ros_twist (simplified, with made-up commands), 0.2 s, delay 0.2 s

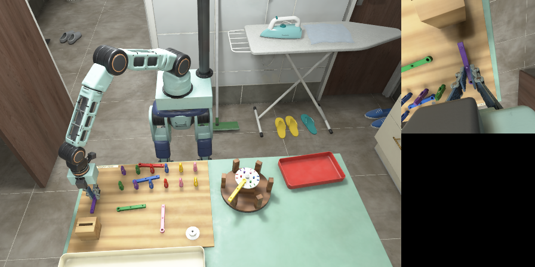R 499 -358 49, 0 -1 -100, 0 -100 1, 13. Base. Camera 1163 82 1131, -67 1 -74, 4 100 -2

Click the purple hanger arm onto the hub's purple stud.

twist: {linear: {x: -0.017, y: 0.173, z: 0.161}, angular: {x: -0.01, y: 0.02, z: 0.97}}
gripper: {position: 0.000}
cmd_vel: {linear: {x: 0.000, y: 0.000}, angular: {z: 0.00}}
